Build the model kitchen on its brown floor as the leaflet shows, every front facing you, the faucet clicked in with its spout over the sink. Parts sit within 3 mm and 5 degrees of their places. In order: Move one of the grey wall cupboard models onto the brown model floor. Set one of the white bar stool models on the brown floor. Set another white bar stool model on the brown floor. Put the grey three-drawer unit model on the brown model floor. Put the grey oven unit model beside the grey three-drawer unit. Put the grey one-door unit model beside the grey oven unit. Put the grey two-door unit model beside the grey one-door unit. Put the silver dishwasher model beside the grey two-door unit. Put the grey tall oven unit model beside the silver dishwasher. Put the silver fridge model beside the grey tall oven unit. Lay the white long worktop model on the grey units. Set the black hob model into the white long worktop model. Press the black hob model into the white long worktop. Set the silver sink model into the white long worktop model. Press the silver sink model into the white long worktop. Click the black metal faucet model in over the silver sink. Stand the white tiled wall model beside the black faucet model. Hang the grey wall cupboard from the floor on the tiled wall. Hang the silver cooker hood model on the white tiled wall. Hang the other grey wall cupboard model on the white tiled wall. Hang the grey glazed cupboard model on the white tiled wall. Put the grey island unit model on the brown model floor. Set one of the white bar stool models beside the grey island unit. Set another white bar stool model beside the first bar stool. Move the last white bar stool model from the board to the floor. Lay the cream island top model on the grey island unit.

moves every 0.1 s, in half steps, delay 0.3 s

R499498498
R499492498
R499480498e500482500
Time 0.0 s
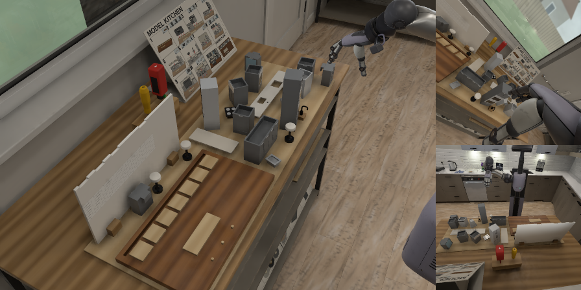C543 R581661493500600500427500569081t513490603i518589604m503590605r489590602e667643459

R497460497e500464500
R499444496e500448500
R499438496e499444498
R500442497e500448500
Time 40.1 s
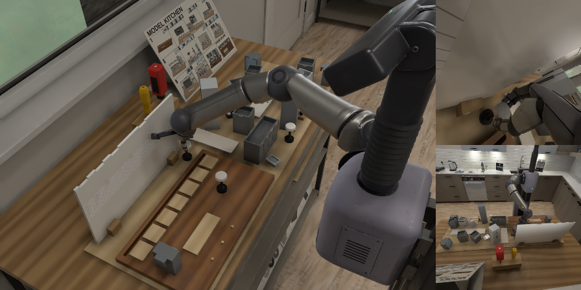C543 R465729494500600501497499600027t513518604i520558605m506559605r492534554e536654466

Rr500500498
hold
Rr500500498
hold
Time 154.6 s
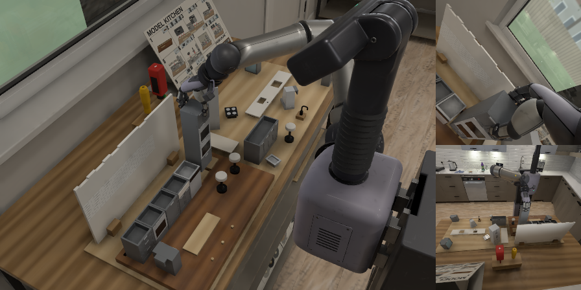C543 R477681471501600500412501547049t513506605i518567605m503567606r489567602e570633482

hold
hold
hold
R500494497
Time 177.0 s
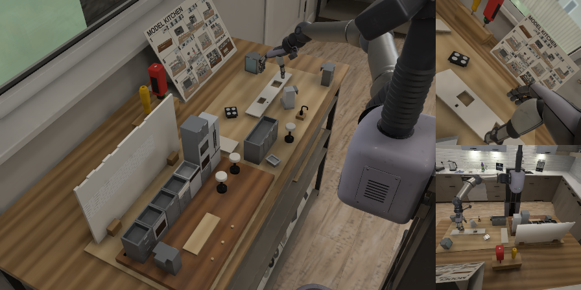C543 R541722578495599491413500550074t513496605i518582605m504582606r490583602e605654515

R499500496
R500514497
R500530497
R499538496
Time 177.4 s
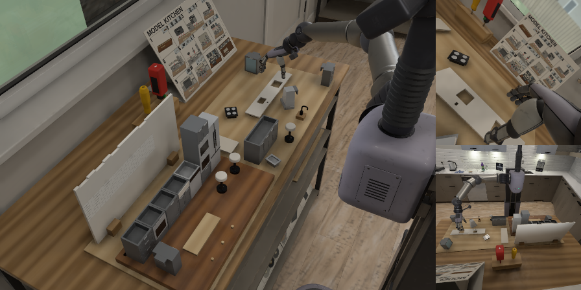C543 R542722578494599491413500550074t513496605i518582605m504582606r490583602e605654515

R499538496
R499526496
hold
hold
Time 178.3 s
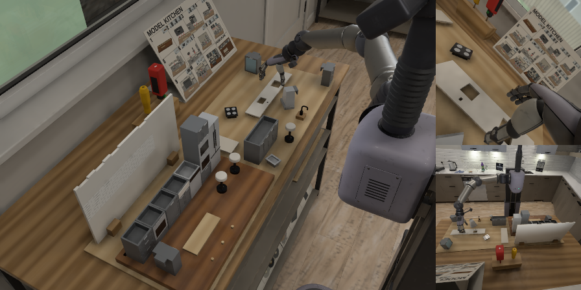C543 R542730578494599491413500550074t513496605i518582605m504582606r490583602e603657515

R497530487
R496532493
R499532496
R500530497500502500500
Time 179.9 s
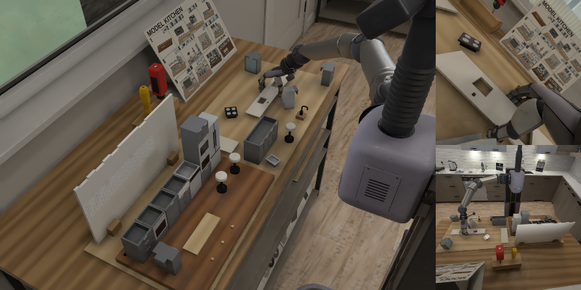C543 R540741575495599491414500550060t513503605i518575605m504576606r490575602e600662515

Ri500499500m500500499r499500500
Rt500509500i500496500m500499499r500499500
Rt500520499i500490499m500497499r500499500
Rt501525497i500487499m500493499r500497500
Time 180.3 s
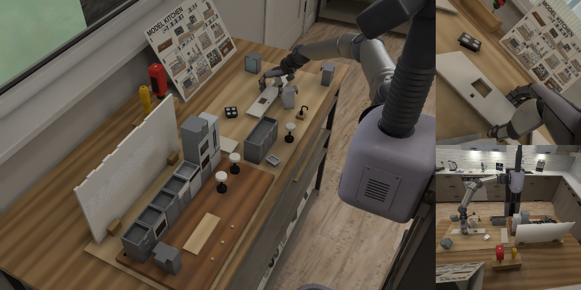C543 R540742575495599491414500550056t513503605i518572605m504571606r490571602e600662515

R499498498r500496500
Rt501524497i499486499m500492499
Rt501523497
Rm500492499
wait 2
R500476497
R500448497
R498408494500496500500
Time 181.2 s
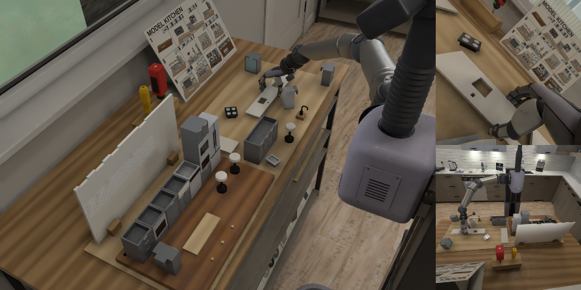C543 R540742575495599491414500550053t513505605i517570605m503571605r489571602e600662515

R497384484500490500500
R491384458500470500500
R484402429500450500500
R478424406500432500500
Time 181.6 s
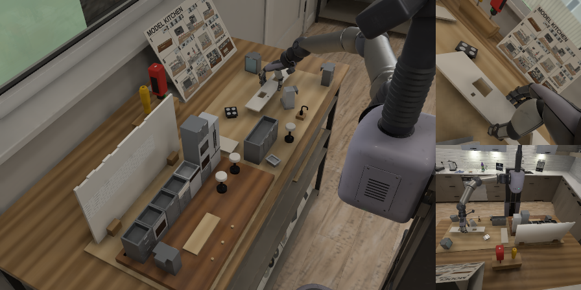C543 R540732575495599491413500549053t514505605i517571605m503571605r489571602e603658515

R476436397500424500500t499524497r500496499
R474442396499422498500
R474442396499422498500
R475444393500422500500
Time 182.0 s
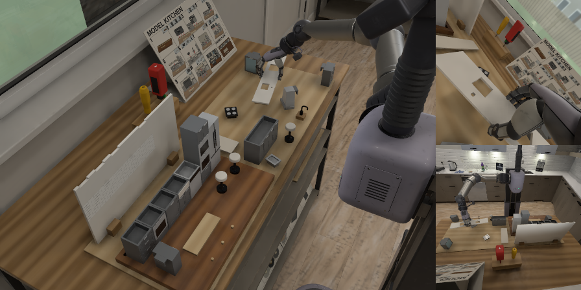C543 R537716563498600491402500522053t514505605i517571605m503571605r489571602e611652514

R475444393500422500500
R475444393500422500500e476482502
R473444394497422500500e467478502
R475446393497422500500e460476502
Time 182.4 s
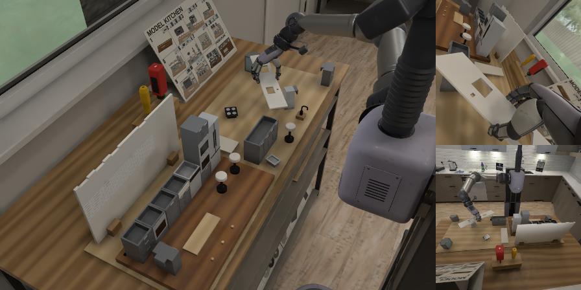C543 R533706545503600491403500476053t513505605i517570605m503571605r489570602e612650513

R475446393497422500500e456472501
R475444393500422500500
R476444394500422500500
R474444396500422500500
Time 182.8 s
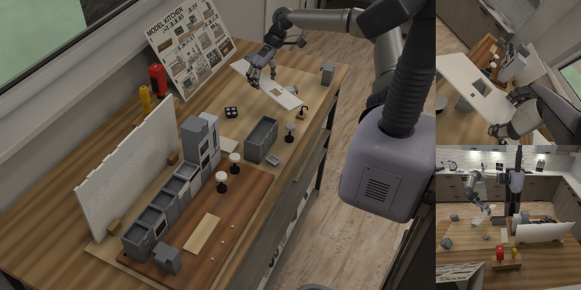C543 R529697528507600493424500435053t513505605i517570605m503571605r489570602e608646514

R476446394499424498500
R476446394499424498500
R477448396500424500500
R477456396500424500500
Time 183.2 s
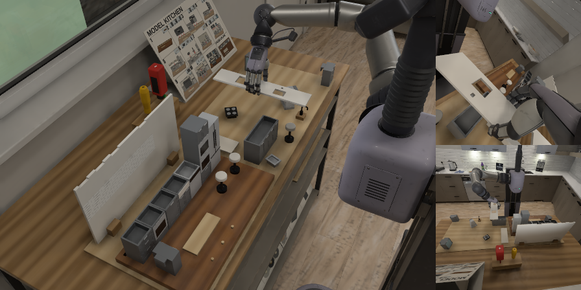C543 R525687510509600497462501407053t513505605i517570605m503571605r489570602e599640513

R476468394500424500500t498524497i501486498r501496500
R476482394500424500500
R476492394498424501500
R477506396499424498500e415494462
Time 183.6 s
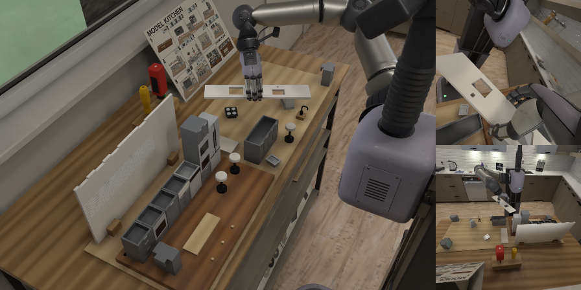C543 R521679492510600502508501400053t513505605i517570605m503571605r489570602e586633510

R479522398500426500500
R479560405500430500500
R482596411500436500500t502524497
R482620421500444500500
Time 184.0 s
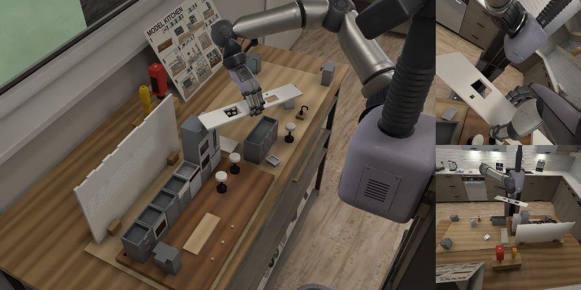C543 R516679474508599506551500414053t511505605i518570605m504571605r490571602e572629504

R484622429498450501500
R490600445498460501500
R495572460498472501500
R497540479
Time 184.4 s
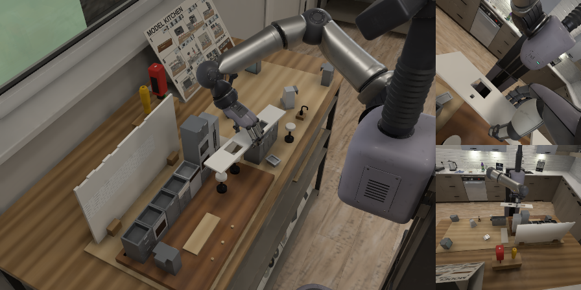C543 R512698458506599509582500443053t512505605i518570605m504570605r490571602e553635494

R499516490500494500500
hold
hold
R500498497
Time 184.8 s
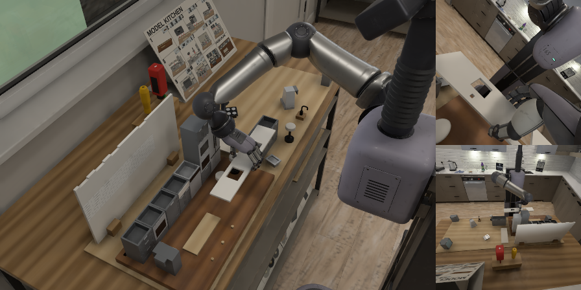C543 R511708453505600509588500453053t512505605i518570605m504570605r490570602e548639491

B500501500
B502507500
Rt502525497i499487499r500496500 B505520500
B508534500
B511547500
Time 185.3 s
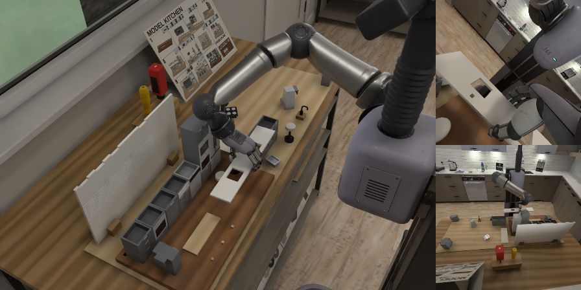C543 R511708453505600509589500454053t512505605i518570605m504570605r490570602e547639490

B514555500
B515560499
B515561499
B514558500
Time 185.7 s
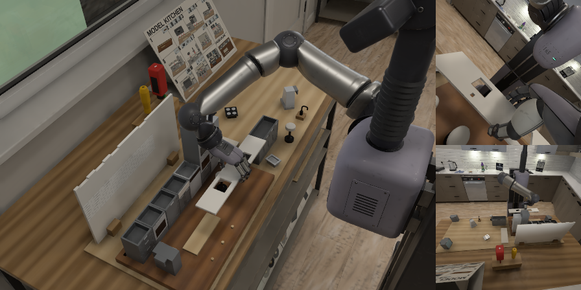C543 R501708441504600509589500454053t514505605i517570605m503570605r489570602e539639481

B512551500
B510541500
B507528500
B503514500
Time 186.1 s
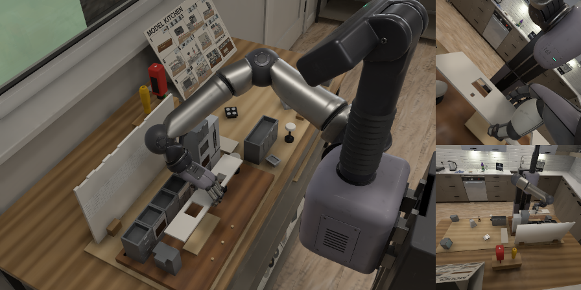C543 R483708422505600509589500454053t514505605i517570605m503570605r489570602e522639462

hold
hold
hold
hold
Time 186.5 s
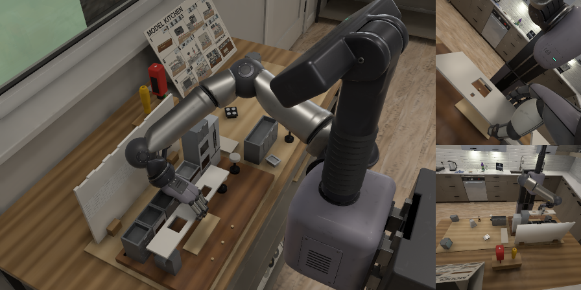C543 R476708414505599509589500454053t514505605i517570605m503570605r489570602e513639452

hold
R481500490
R459500485
R422502488
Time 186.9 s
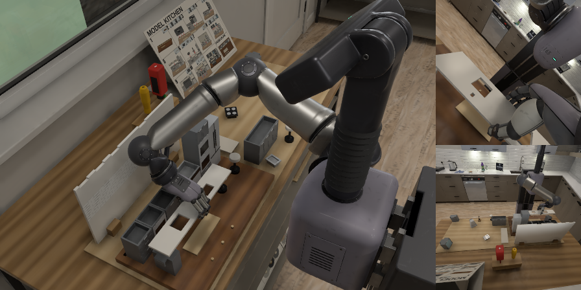C543 R477708415505600509589500454053t514505605i517570605m503570605r489570602e513639453

R398504500t500524497
R398506537
R419508569503500500500
R451516576
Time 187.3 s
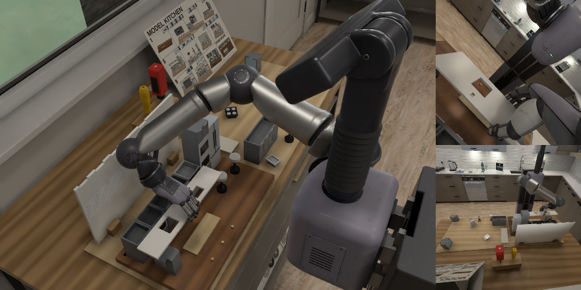C543 R468708414505600508589500454053t514505605i517570605m503570605r489570602e509641448

R475522558
R492518531
hold
hold
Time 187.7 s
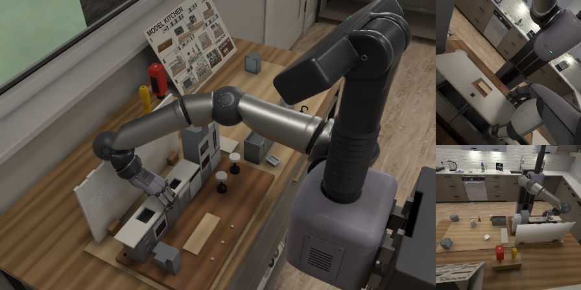C543 R455710424505599509588500453053t514505605i517570605m503570605r489570602e501649439

hold
hold
hold
Rt499524497
hold
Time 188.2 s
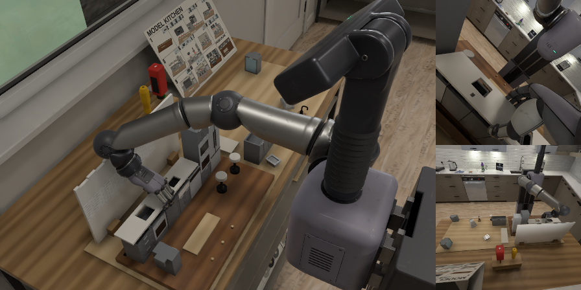C543 R454712427505599509589500454053t514505605i517570605m503570605r489570602e500651438

hold
hold
hold
hold
R507500505500498500500
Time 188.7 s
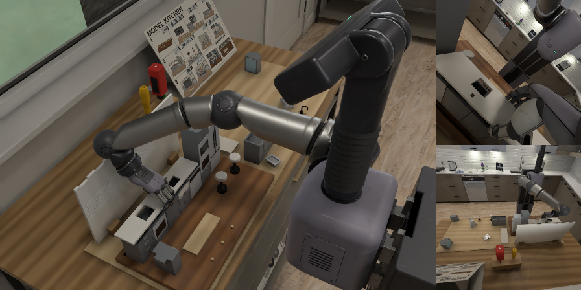C543 R454712427505599510589500454053t513505605i517570605m503570605r489570602e500651438

R511502509
R512506514
R509506511502500499500
R507508505
R503508500
R502508499
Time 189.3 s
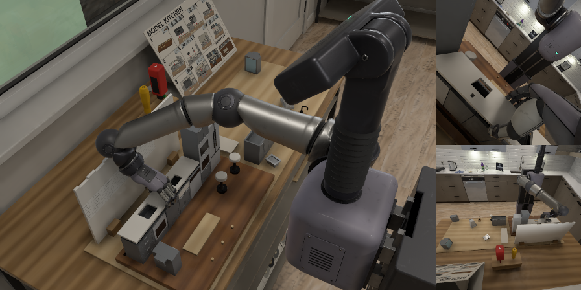C543 R455713429505599510589500454053t513505605i517570605m503570605r489570602e501651439

R500506497
R502506499
R502506499
hold
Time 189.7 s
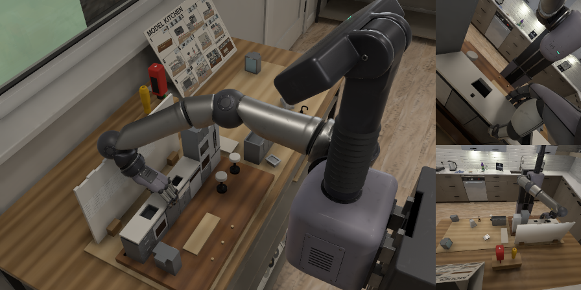C543 R456715429505599510589500454053t513505605i517570605m503570605r489570602e501652440

hold
hold
R500500497
hold
